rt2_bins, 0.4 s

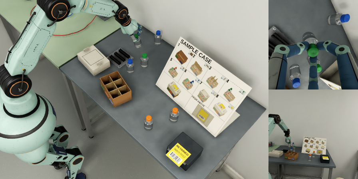R 654 18 138, 42 1 -91, 46 -87 20, 20, tips 0 -19 146, 14 8 144, -16 10 145. Base. Camera -41 -926 1217, 35 48 -80, 80 -60 -1

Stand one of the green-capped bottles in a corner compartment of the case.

0 71 105 164 128 142 116 246 128 128 128 128 128 128 128 127 127 128 128 128
